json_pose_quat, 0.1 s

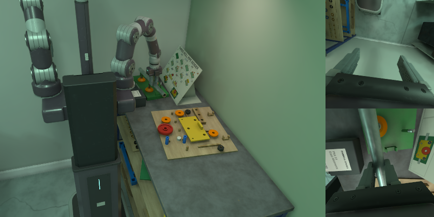R 325 -458 139, 1 -3 -100, 16 -99 3, 26. L 387 208 366, 0 0 -100, 0 100 0, 94. Base. Camera -1200 84 1082, 75 -31 -58, -33 -94 8
{"right": {"position": [0.325, -0.458, 0.139], "rotation": [0.016, 0.997, 0.079, 0.004], "gripper": 0.026}, "left": {"position": [0.387, 0.208, 0.366], "rotation": [0.001, 0.000, -1.000, 0.000], "gripper": 0.094}, "base": [0.000, 0.000, 0.000]}

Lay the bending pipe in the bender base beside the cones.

{"right": {"position": [0.384, -0.470, 0.133], "rotation": [0.007, 0.997, 0.076, 0.006], "gripper": 0.000}}
